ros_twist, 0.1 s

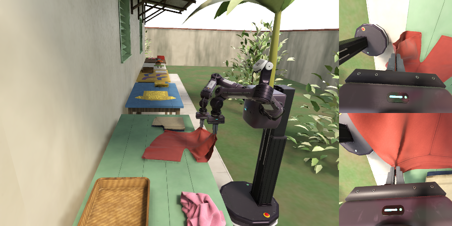R 435 -197 891, 0 0 -100, 100 -4 0, 4. L 429 167 1004, -6 0 -100, 100 -4 -6, 3. Base. Camera 849 1456 1625, -7 -93 -35, -100 7 3

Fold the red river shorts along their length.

right_twist: {linear: {x: 0.012, y: -0.002, z: 0.009}, angular: {x: 0.00, y: 0.00, z: -0.13}}
right_gripper: {position: 0.000}
left_twist: {linear: {x: 0.098, y: -0.003, z: 0.019}, angular: {x: 0.00, y: -0.10, z: -0.08}}
left_gripper: {position: 0.006}
cmd_vel: {linear: {x: 0.000, y: 0.000}, angular: {z: 0.00}}
